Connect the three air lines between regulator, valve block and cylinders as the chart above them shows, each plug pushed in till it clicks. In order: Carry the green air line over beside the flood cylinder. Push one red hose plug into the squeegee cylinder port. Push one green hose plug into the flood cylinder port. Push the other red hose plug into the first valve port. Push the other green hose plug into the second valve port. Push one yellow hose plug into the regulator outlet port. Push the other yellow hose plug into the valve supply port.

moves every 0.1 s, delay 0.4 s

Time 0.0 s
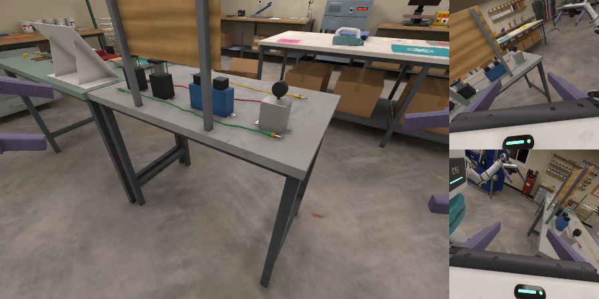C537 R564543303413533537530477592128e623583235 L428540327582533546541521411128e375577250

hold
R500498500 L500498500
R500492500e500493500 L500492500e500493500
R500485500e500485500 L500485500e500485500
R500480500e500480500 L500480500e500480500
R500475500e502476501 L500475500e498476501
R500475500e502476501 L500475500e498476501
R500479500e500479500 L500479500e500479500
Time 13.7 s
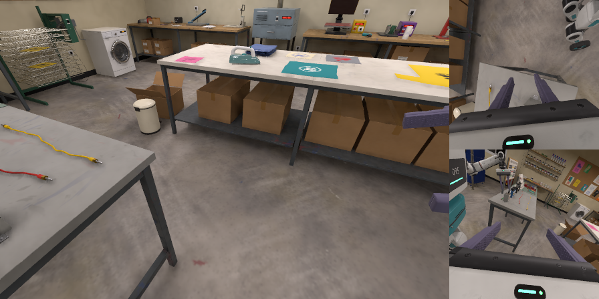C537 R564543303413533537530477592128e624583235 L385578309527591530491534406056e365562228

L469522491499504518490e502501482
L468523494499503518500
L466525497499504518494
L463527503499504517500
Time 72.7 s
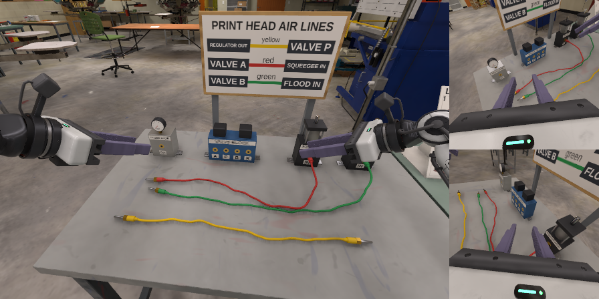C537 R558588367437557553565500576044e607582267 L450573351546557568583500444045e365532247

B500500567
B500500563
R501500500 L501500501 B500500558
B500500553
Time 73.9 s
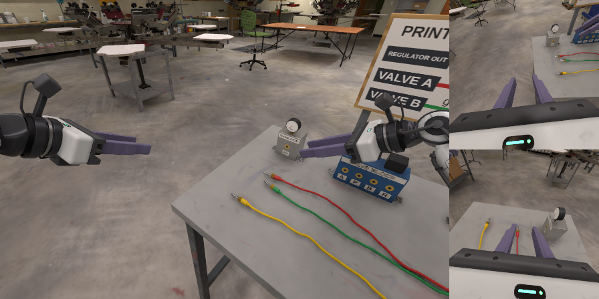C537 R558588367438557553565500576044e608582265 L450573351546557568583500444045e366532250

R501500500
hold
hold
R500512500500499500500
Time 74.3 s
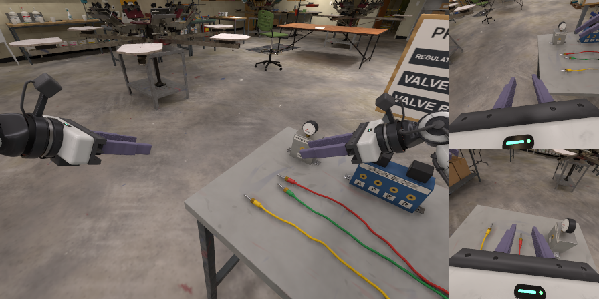C537 R559588367438557553565500576044e609582263 L451573351546557568583500444045e367531251

R500524499
R500535499500498500500
R500538499500498500500
R499533499500498500500
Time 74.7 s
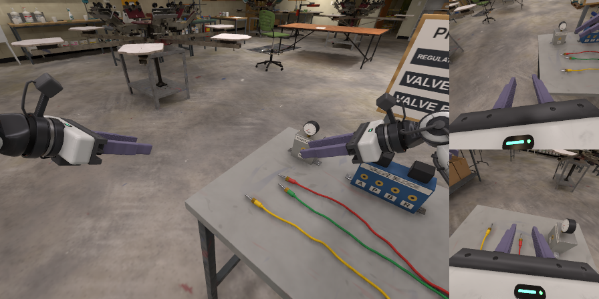C537 R559590367437557553565500576044e609583263 L451573351546557568583500444045e367531252

R499523499
R500512500
R500504500
hold
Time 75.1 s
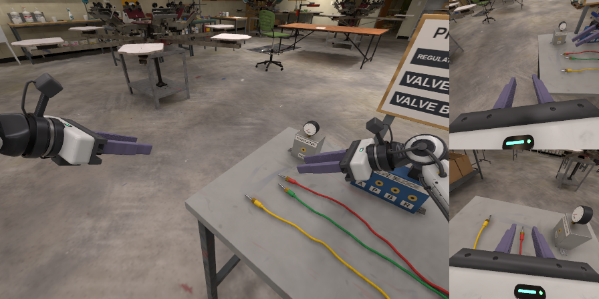C537 R559605366436557551562500578044e607588260 L451573351546558568583500444045e367531252

hold
hold
hold
hold
R496509504500500500482
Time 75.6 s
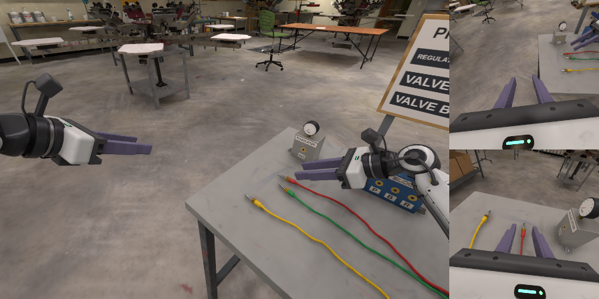C537 R558609366436557551562500578044e606589259 L451573351546557568583500444045e367531252

R492518507
R491521508
R493519506
R495517504
R496515503
R498509502
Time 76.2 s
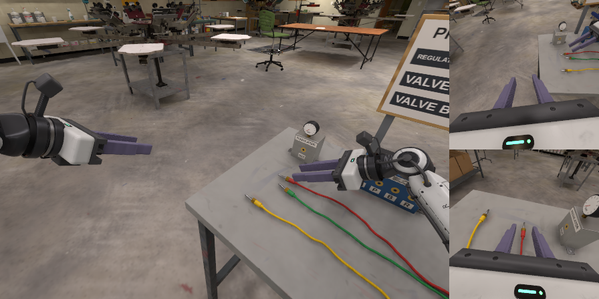C537 R556613368435557551562500578044e603590261 L451573351546558568583500444045e367531252

R499504501
hold
hold
R500500500500500500474
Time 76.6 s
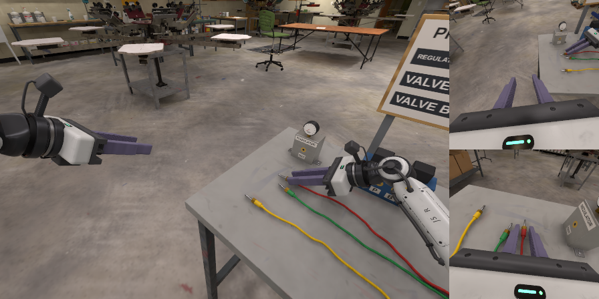C537 R554620370435557551562500578026e601591261 L451573351546558568583500444045e367531252

hold
hold
hold
hold
hold
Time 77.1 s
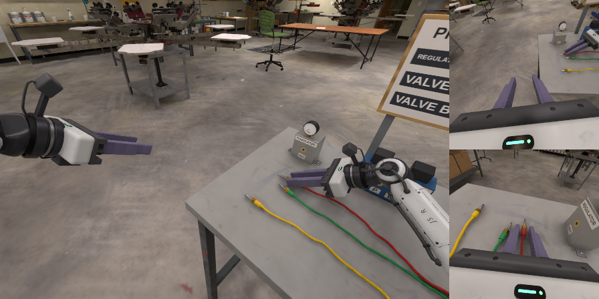C537 R554621370436557551562500578025e601592261 L451573351546557568583500444045e367531252

R504487497500503500500e504501495
R509475496500507500500
R512471498500512500500
R513473503500515500500
R513481508500517500500
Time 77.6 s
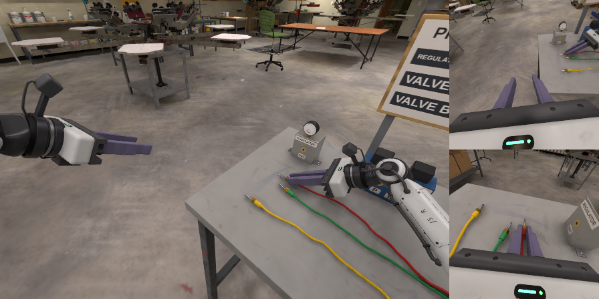C537 R554620370436557551563500578013e602592260 L451573351546558568583500444045e367531251

R511489512500518500500
R510495515501518500500
R510497515501518500500
R510499512500518500500
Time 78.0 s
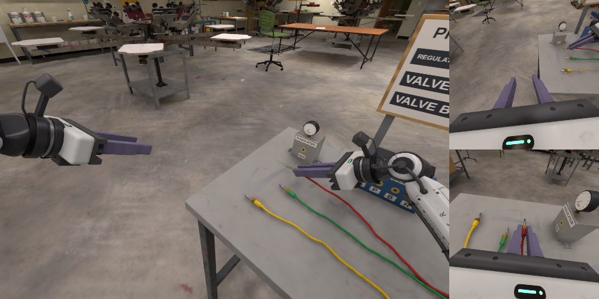C537 R560609370447557563577500564013e606591257 L451573351546557568583500444045e367531252

R511500509500518500500
R513500506500518500500
R514500502500518500500
R514500498500519500500
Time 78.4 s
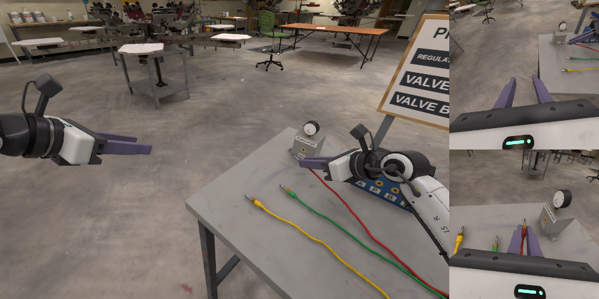C537 R564606376466557575591500541013e604593257 L451573351546558568583500444045e367531252

R515500495500519500500
R514499493500517500500e501500499
R511497491500514500500e529476503
R510497489500513500500e548452508
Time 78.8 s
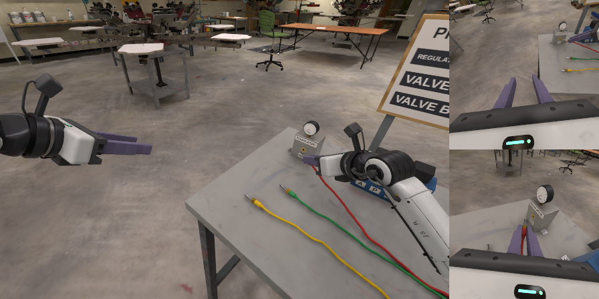C537 R570606378488557581599500515013e598597257 L451573351546558568583500444045e367531252

R512501486499514500500e546441511
R514503483499515501500e533443513
R514503478499516501500e522450512
R514503473499517501500e511463511
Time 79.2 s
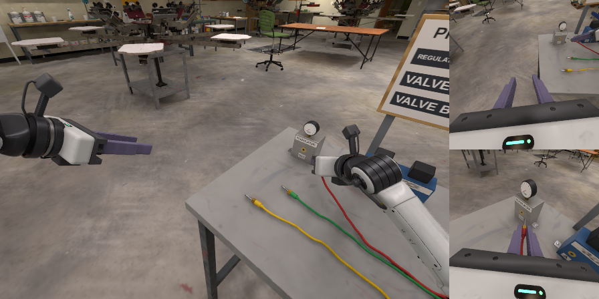C537 R575605375508556582600500490013e608588258 L451573351546557568583500444045e367531252

R513501468499518501500e504478508
R512501465499519500500e499488508
R511502465499519500500e496495508
R510503467499518500500e494496509
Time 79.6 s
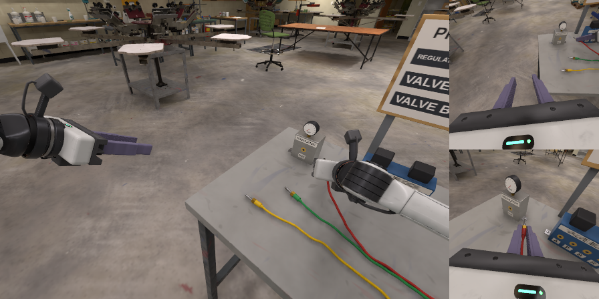C537 R581606367527556578595500468013e618567263 L451573351546558568583500444045e367531252

R513508476499516500500e495496508
R516512488499513500500e496495507
R512511496499508500500e497496505
R505506500e499496503
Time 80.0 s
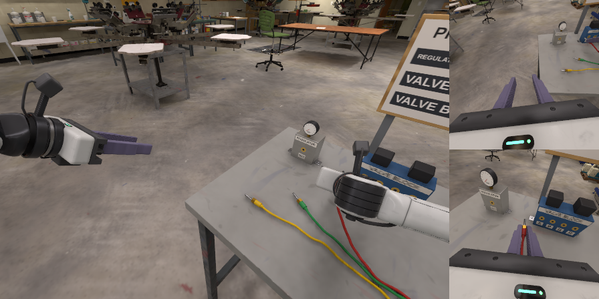C537 R587606350549556567580501440013e618563266 L451573351546557568583500444045e367531252

hold
hold
hold
hold
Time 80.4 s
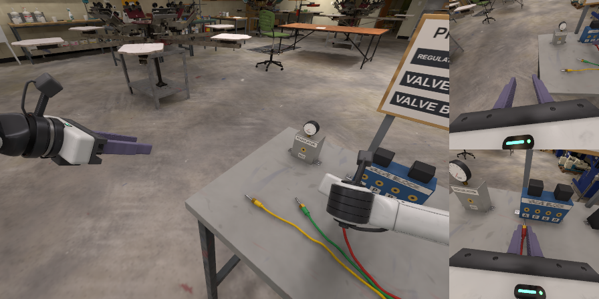C537 R592610347557556559572500431013e617561268 L451573351546557568583500444045e367532251

hold
R507500508e501493501
R515500516499500501500e503487501
R517500517e503489500
R514500515
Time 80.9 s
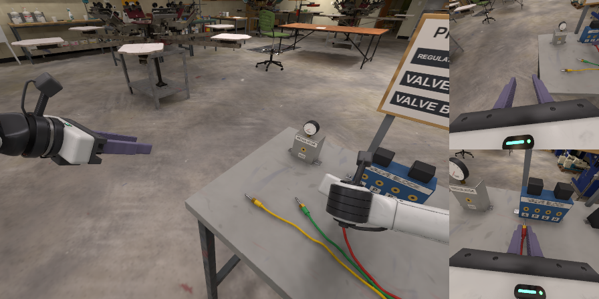C537 R592610347557557559572500431013e617560268 L451573351546557568583500444045e367531252

R512499512
R510499510
R510500510
R511500511
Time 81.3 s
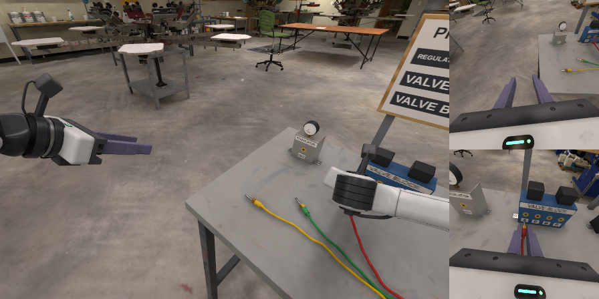C537 R599611354557558559572500431013e618557268 L451573351546557568583500444045e367531252

R511500513
R514500515
R515499516501500500500
R518499518
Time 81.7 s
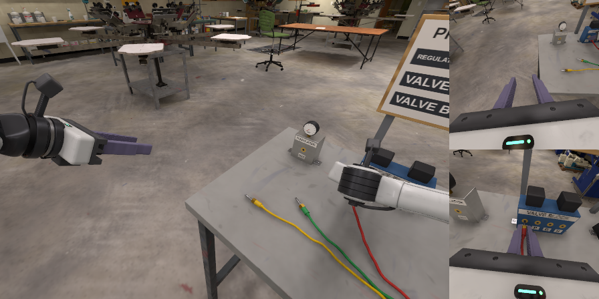C537 R603610358557558558572500431013e618556268 L451573351546557568583500444045e367531252

R514499515
hold
R506499507
R501499502
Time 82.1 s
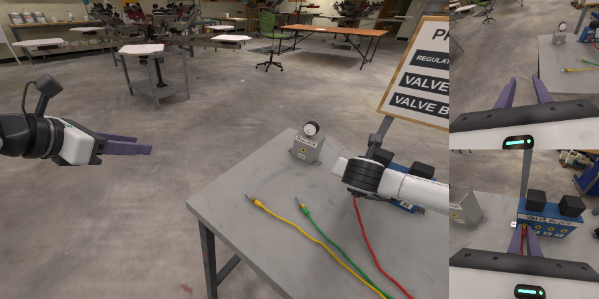C537 R606611362556560557572499431013e618556269 L451573351546557568583500444045e367532252

R499499500
R498499499
hold
hold
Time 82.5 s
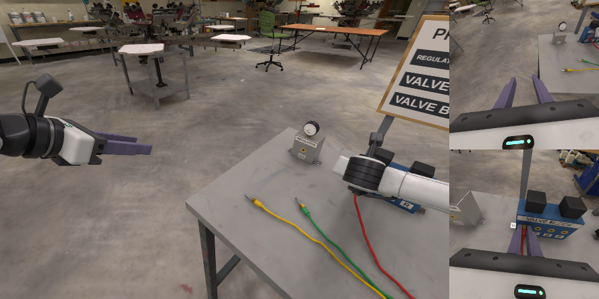C537 R606611361556559558572500430013e618556268 L451573351546557568583500444045e367531252

hold
R498499499500500500515
hold
R498499499
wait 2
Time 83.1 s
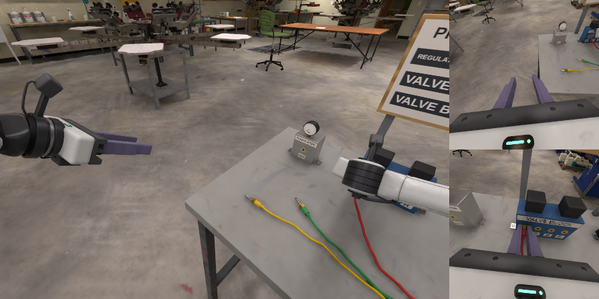C537 R606611361556558558572500430013e618556268 L451573351546558568583500444045e367531251

hold
hold
hold
R494490494500499499500
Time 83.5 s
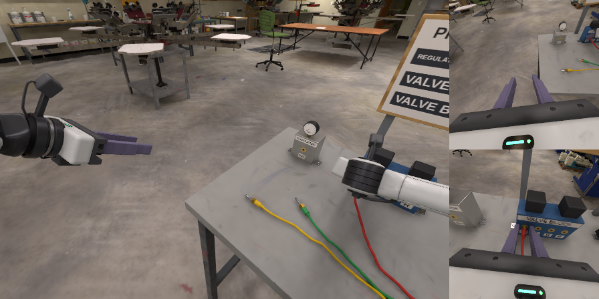C537 R606610361556558558572500430028e618556268 L451573351546557568583500444045e367531252

R487480488500497499503
R479474483500493500500
R472475480500488500505e512487488
R471482481500485500500e513487486
R472492484499483500500e512492485
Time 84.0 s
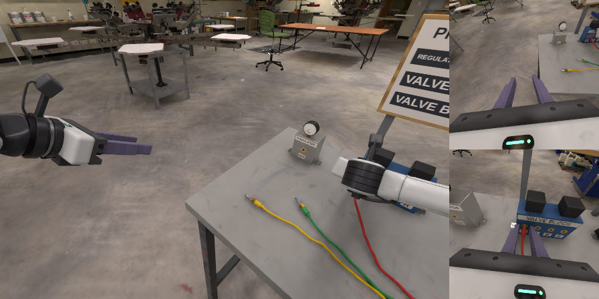C537 R604607359556558559573500431028e619555267 L451573351546558568583500444045e367531251

R472499487499482500503
R473502489499482501506
R474505489499482501500
R475506489499482500500
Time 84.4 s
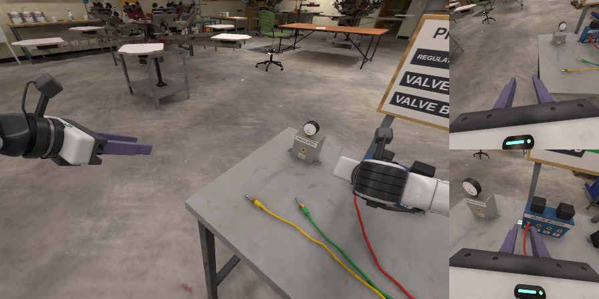C537 R592598351544558569585500447033e624550261 L451573351546558568583500444045e367532252

R475506489500482500500
R475506489500483500505
R476508489499483500500
R476509489499482501500
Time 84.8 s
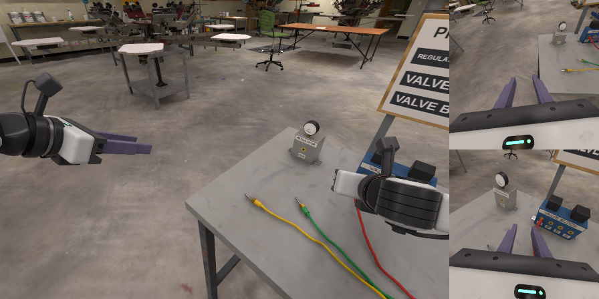C537 R580599346523559577596500472039e629550254 L451573351546557568583500444045e367531252

R477510489499482501500
R478512489499482500500
R480512490500484500500
R483510491500486501500
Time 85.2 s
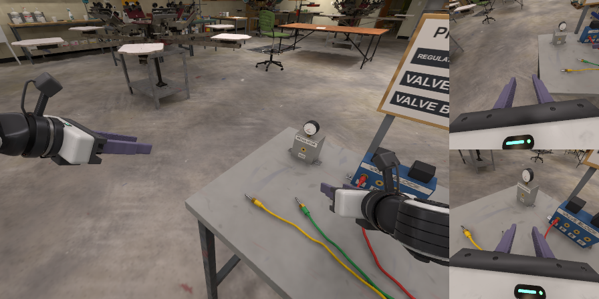C537 R569602341502559580600499498044e632550248 L451573351546557568583500444045e367531252

R490507494500491501500
R496504498500496500500e500496500
Re500495502
hold
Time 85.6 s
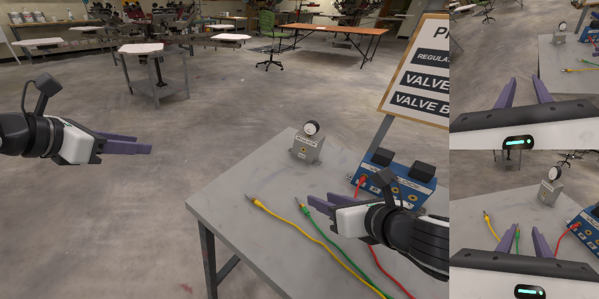C537 R559608336480560578597500525044e633550243 L451573351546557568583500444045e367531252

hold
hold
hold
R499509506500500500482
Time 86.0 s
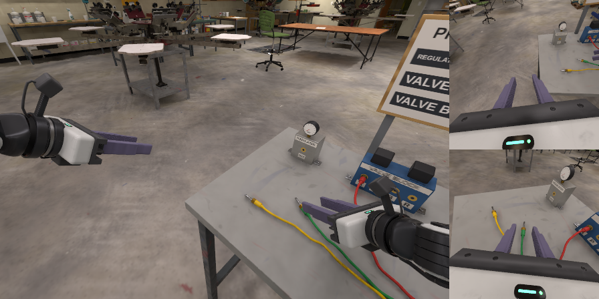C537 R558609336477560577596500529044e634549243 L451573351546557568583500444045e367531252

R498518511
R497521511
R497519509e495517506
R498517506e496523499
R499514504e496525495
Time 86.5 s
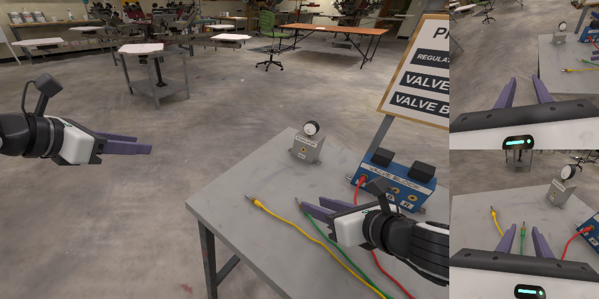C537 R558613338477560577596500529044e633551245 L451573351546557568583500444045e367531252

R500509503500500500500e498517495
Re499508497
R500501501
R500501500
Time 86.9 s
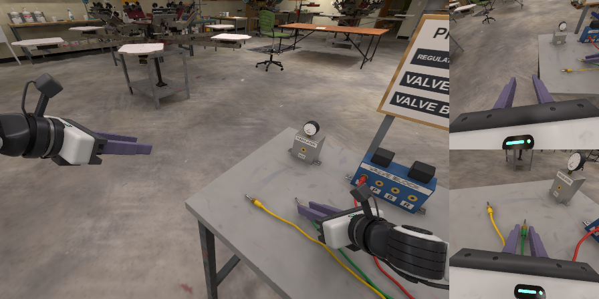C537 R557620341477560577596500529026e630560246 L451573351546557568583500444045e367531252

hold
R500500500500500500474
hold
hold
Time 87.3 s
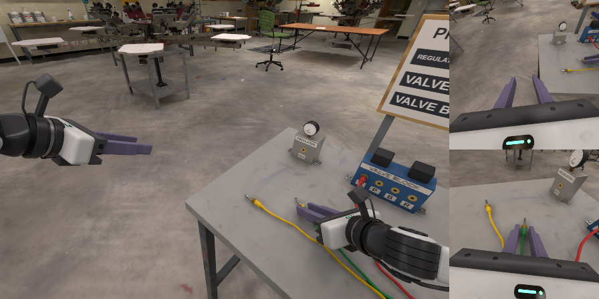C537 R557622341477560577596500529026e630562245 L451573351546557568583500444045e367531252

R500500500
hold
hold
R504487498500502500500
R509473496500505500500
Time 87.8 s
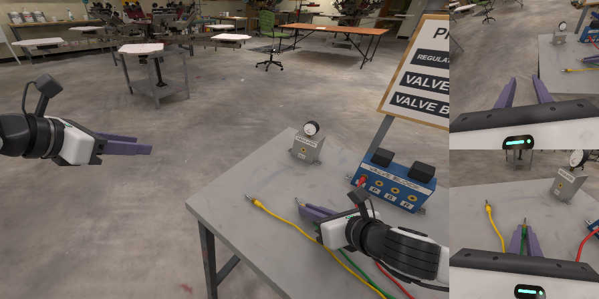C537 R557622341477560577596500529013e630562245 L451573351546557568583500444045e367531252

R516463496499509500500
R523459500500514500500
R528465504500517500500
R530473507500518500500
R531479507500518500500
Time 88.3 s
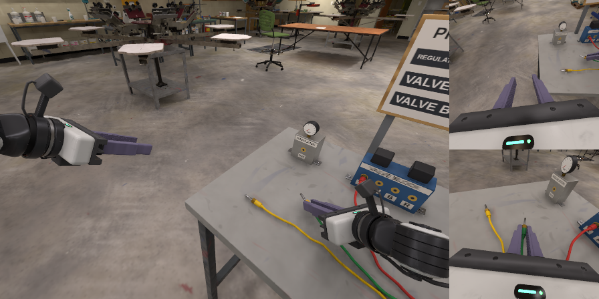C537 R561611340483560578598500521013e632558243 L451573351546557568583500444045e367531252

R530485505500518500500e497497509
R530490502500519499500e497498510
R529495498500519499500e497500509
R528499493500518500500
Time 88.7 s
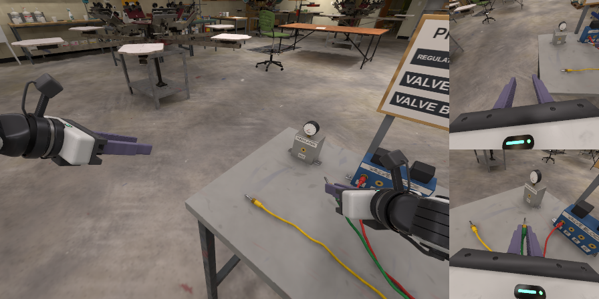C537 R574599342503560580600500496013e632555244 L451573351546557568583500444045e367531252

R527504490500518500500
R526509487500518499500
R524514484500519499500
R524519481500519500500
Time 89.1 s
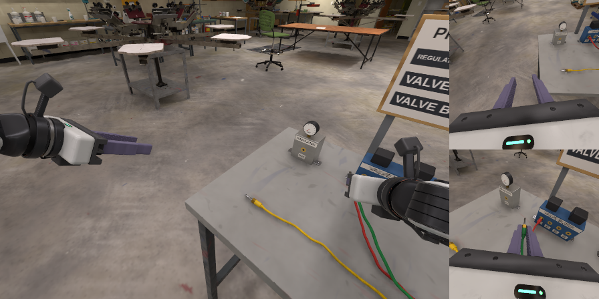C537 R587596341525560576595500468013e631555247 L451573351546558568583500444045e367531252

R524522482500518500500
R523524491500514500500
R521523499499510500500
R514515502499505500500
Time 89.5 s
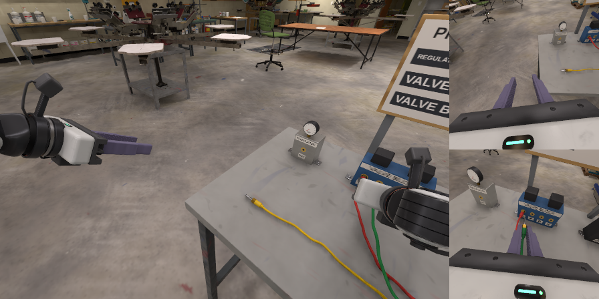C537 R598602335545560566582500443013e630559249 L451573351546557568583500444045e367531252

R506505503
R502501501
hold
R500500500
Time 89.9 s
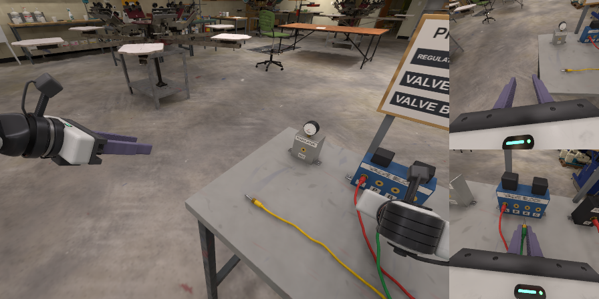C537 R606610333555560557572500431013e628562249 L451573351546558568583500444045e367531251

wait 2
R507500508500501500500
R515500515
R516500517
R514499515500500501500
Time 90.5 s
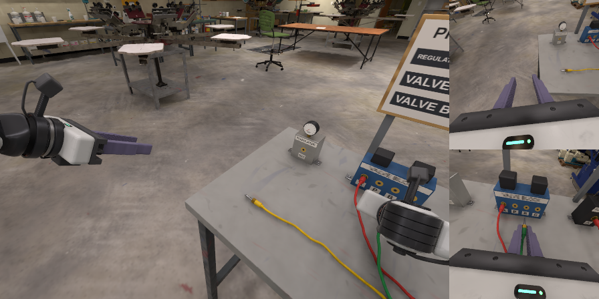C537 R607611333555560557572500431013e629562249 L451573351546557568583500444045e367531252

R512499512
R510499510
R509500510
R510500511e500495503
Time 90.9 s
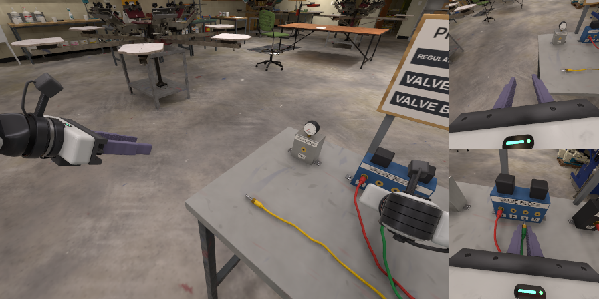C537 R612611339556561557571500430013e629561249 L451573351546558568583500444045e367531252

R512500512
R514500514
R515500515
R517500517
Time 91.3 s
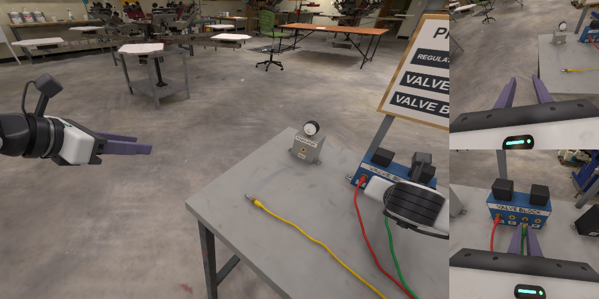C537 R617611344555561556571500430013e629560250 L451573351546557568583500444045e367531252

R512500512
R511499510
R507499506
R502499502
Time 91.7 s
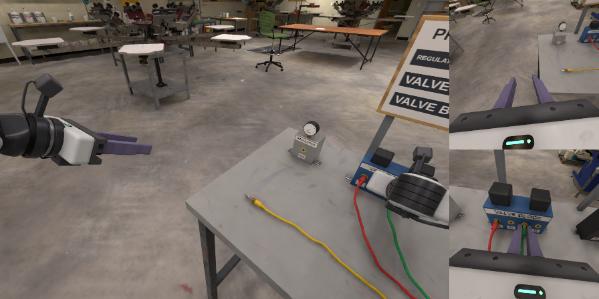C537 R621611348555563556572500430013e629559251 L451573351546557568583500444045e367531252

R500499500
R499499499
R499499499
hold
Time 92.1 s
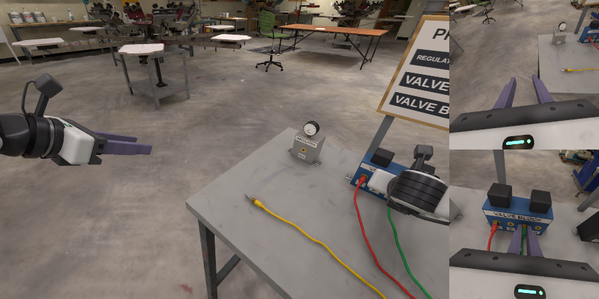C537 R620611347554563556572500430013e629559251 L451573351546557568583500444045e367531252

hold
R499499499500500499515
hold
hold
